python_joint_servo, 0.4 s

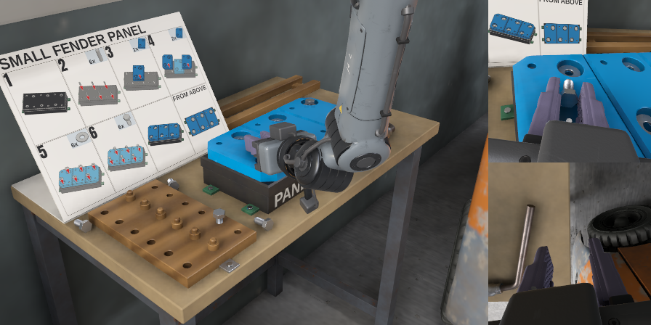R joints -13 30 -8 94 -62 -59 64, 289 -321 112, 0 0 -100, 17 -99 0, 40. L joints -31 20 -36 64 29 45 22, 198 191 84, 91 -34 -23, -35 -94 0, 21. Torso joints 728. Base. Camera -362 831 511, 60 -64 -48, -74 -68 -1
right.servo_j([-0.230, 0.530, -0.142, 1.632, -1.076, -1.028, 1.123])
right.gripper.move(0.040)
left.servo_j([-0.542, 0.342, -0.634, 1.123, 0.508, 0.783, 0.382])
left.gripper.move(0.021)
torso.move(0.728)
base.move(0.000, 0.000, 0.000)

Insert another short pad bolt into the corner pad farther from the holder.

right.servo_j([-0.230, 0.529, -0.141, 1.632, -1.077, -1.028, 1.123])
left.servo_j([-0.552, 0.355, -0.637, 1.153, 0.506, 0.760, 0.380])
left.gripper.move(0.000)
